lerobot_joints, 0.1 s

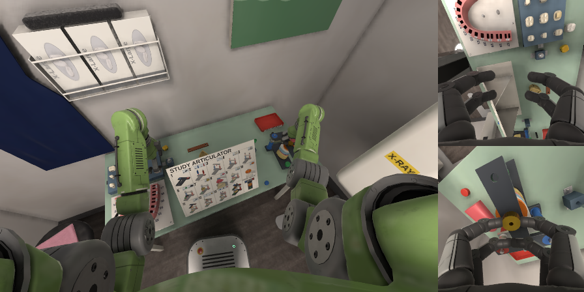R joints 29 19 39 36 33 -102 -73, 579 -467 948, 15 -7 -99, 24 97 -3, 20, tips 18 -17 131, 18 19 131, -18 5 126, -18 -6 126. L joints 3 -27 88 53 117 151 -63, 463 219 1066, 0 0 -100, 100 4 0, 49, tips 18 32 130, 18 -32 131, -18 -32 130, -18 32 131. Torso joints 841. Base. Head -7 56. Camera 104 -9 1676, 56 -7 -83, -12 -99 0
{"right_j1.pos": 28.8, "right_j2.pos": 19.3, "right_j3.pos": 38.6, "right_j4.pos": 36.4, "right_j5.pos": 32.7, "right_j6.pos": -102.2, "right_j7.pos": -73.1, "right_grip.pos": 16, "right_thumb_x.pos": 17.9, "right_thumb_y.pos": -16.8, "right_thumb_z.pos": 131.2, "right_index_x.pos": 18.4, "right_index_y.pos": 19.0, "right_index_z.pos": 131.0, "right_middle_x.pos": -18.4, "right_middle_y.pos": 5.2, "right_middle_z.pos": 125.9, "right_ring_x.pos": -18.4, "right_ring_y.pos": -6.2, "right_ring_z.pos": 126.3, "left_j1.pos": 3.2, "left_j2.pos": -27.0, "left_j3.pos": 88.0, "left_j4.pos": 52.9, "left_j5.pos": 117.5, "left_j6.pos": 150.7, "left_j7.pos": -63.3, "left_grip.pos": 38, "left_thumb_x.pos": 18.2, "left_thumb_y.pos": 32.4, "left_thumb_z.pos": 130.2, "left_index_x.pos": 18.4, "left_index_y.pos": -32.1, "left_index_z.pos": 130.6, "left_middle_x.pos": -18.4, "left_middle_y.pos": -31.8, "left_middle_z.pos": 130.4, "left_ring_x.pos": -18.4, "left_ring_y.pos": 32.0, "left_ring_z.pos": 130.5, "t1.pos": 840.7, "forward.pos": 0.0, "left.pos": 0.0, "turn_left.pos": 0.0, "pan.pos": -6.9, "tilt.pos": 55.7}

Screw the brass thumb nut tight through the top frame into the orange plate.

{"right_j1.pos": 27.7, "right_j2.pos": 20.1, "right_j3.pos": 39.8, "right_j4.pos": 32.6, "right_j5.pos": 27.2, "right_j6.pos": -100.9, "right_j7.pos": -43.4, "right_grip.pos": 4, "right_thumb_x.pos": 18.2, "right_thumb_y.pos": 1.8, "right_thumb_z.pos": 120.1, "right_index_x.pos": 17.4, "right_index_y.pos": -9.2, "right_index_z.pos": 114.0, "right_middle_x.pos": -18.4, "right_middle_y.pos": -7.2, "right_middle_z.pos": 118.2, "right_ring_x.pos": -18.4, "right_ring_y.pos": 6.9, "right_ring_z.pos": 117.2, "left_j1.pos": 3.1, "left_j2.pos": -26.9, "left_j3.pos": 88.0, "left_j4.pos": 52.8, "left_j5.pos": 117.4, "left_j6.pos": 150.7, "left_j7.pos": -63.2, "left_grip.pos": 38, "left_thumb_x.pos": 18.2, "left_thumb_y.pos": 32.4, "left_thumb_z.pos": 130.2, "left_index_x.pos": 18.4, "left_index_y.pos": -32.2, "left_index_z.pos": 130.5, "left_middle_x.pos": -18.4, "left_middle_y.pos": -31.8, "left_middle_z.pos": 130.3, "left_ring_x.pos": -18.4, "left_ring_y.pos": 31.7, "left_ring_z.pos": 130.4, "t1.pos": 840.5, "forward.pos": 0.1, "left.pos": 0.0, "turn_left.pos": 0.0, "pan.pos": -6.8, "tilt.pos": 55.7}
